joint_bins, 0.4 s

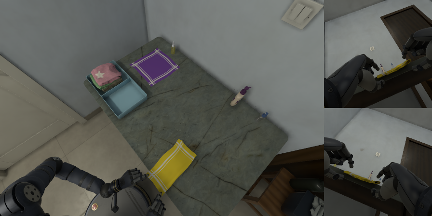R joints 39 36 -117 108 -84 -92 127, 394 -57 5, 86 37 -35, 37 0 93, 22, tips 15 21 124, 15 73 126, 6 43 74, -10 41 66, -22 39 59. L joints -3 37 -63 108 -110 -56 131, 395 58 3, 86 -37 -35, -38 0 -93, 20, tips 15 -22 124, 15 -71 126, 7 -43 74, -10 -40 66, -21 -39 60. Torso joints 603. Base. Camera 469 -21 876, 27 35 -90, 76 -65 -2

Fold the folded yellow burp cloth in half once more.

132 129 132 126 132 134 131 58 128 128 128 128 128 128 128 128 128 128 128 128 128 128 128 134 126 131 125 132 133 129 54 128 128 128 128 128 128 128 128 128 128 128 128 128 128 128 128 128 128 128
